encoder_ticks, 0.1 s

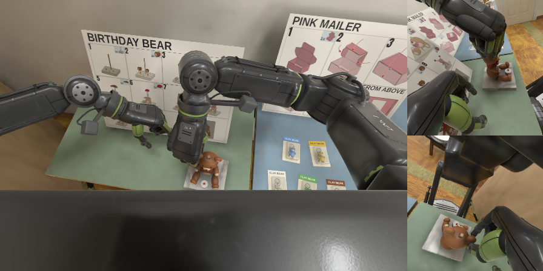R joints 59 13 -76 112 93 -95 -61, 241 15 135, 8 -10 -99, -93 35 -11, 3, tips 15 34 124, 16 59 125, 7 45 64, -10 42 58, -22 41 52. L joints 50 63 -76 120 101 -50 -29, 291 128 99, -32 -15 -94, -24 97 -7, 28, tips 15 -17 124, 15 -77 125, 6 -44 75, -10 -40 66, -21 -39 60. Torso joints 468. Base. Head 0 66. Camera 82 2 613, 41 0 -91, 0 -100 0
2725,2201,1179,3318,3108,962,1350,3,15,34,124,16,59,125,7,45,64,-10,42,58,-22,41,52,2622,2760,1189,3414,3201,1474,1720,28,15,-17,124,15,-77,125,6,-44,75,-10,-40,66,-21,-39,60,468,0,0,2048,2048,2797

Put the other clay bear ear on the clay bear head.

2724,2201,1178,3317,3107,963,1349,8,15,30,124,15,63,125,7,45,64,-10,43,58,-22,41,52,2622,2760,1189,3414,3201,1474,1720,28,15,-17,124,15,-77,125,6,-44,74,-10,-40,66,-21,-39,61,468,0,0,2048,2048,2797
